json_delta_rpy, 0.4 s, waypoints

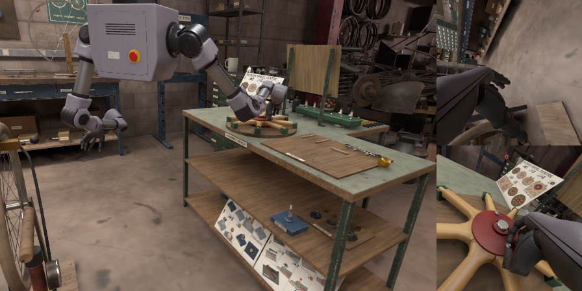R 592 -448 861, 11 12 -99, 97 22 13, 2, tips 15 34 108, 22 58 110, 5 44 74, -11 40 66, -27 37 59. L 188 446 667, -52 1 -85, -22 -97 12, 96, tips 15 12 123, 26 -105 124, 5 -106 125, -16 -106 122, -40 -102 103. Base. Camera -956 -663 1232, 90 29 -33, 33 -94 4

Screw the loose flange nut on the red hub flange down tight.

{"right": {"position": {"x": 0.1, "y": -0.1, "z": -0.9}, "rotation": {"roll": 0.2, "pitch": 1.1, "yaw": -6.8}, "grip": 0.00, "thumb": {"thumb_x": 1.1, "thumb_y": 9.6, "thumb_z": -4.3}, "index": {"index_x": -1.0, "index_y": -8.7, "index_z": -5.3}, "middle": {"middle_x": 0.0, "middle_y": 0.1, "middle_z": -5.1}, "ring": {"ring_x": -0.1, "ring_y": 0.0, "ring_z": -5.1}, "little": {"little_x": 0.0, "little_y": 0.0, "little_z": -3.0}}, "left": {"position": {"x": 0.0, "y": 0.0, "z": 0.1}, "middle": {"middle_x": 0.0, "middle_y": 0.1, "middle_z": 0.0}}}
